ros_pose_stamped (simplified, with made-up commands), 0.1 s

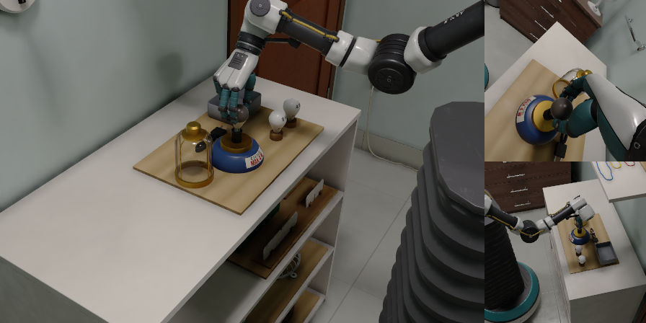R 526 -312 135, 0 -1 -100, 39 92 -1, 38, tips 17 19 125, 24 72 126, 7 71 125, -10 42 56, -22 42 51. Base. Camera 326 796 803, 13 -80 -58, -98 -19 3
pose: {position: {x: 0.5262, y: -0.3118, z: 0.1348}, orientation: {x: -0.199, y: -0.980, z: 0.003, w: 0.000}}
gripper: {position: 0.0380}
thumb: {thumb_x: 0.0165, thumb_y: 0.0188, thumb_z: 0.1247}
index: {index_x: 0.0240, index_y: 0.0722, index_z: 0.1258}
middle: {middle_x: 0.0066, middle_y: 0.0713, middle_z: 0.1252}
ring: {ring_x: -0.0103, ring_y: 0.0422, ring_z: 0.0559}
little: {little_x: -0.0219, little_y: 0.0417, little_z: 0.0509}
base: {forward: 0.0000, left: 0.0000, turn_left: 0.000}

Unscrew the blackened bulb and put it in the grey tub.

pose: {position: {x: 0.5269, y: -0.3117, z: 0.1378}, orientation: {x: -0.062, y: -0.998, z: -0.002, w: -0.001}}
gripper: {position: 0.0232}
thumb: {thumb_x: 0.0184, thumb_y: 0.0369, thumb_z: 0.1213}
index: {index_x: 0.0227, index_y: 0.0615, index_z: 0.1236}
middle: {middle_x: 0.0063, middle_y: 0.0618, middle_z: 0.1223}
ring: {ring_x: -0.0106, ring_y: 0.0424, ring_z: 0.0557}
little: {little_x: -0.0214, little_y: 0.0414, little_z: 0.0511}
base: {forward: 0.0001, left: -0.0001, turn_left: 0.000}
